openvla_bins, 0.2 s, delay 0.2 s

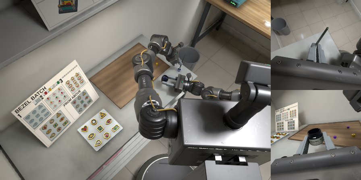R 187 -66 1428, -95 -27 12, 29 -81 50, 42. L 296 -183 1490, 61 33 72, 14 85 -51, 5. Base. Camera 1267, 4 -52 -86

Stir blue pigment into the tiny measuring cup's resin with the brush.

128 128 128 128 128 128 76 124 132 126 128 128 128 0 128 128 128
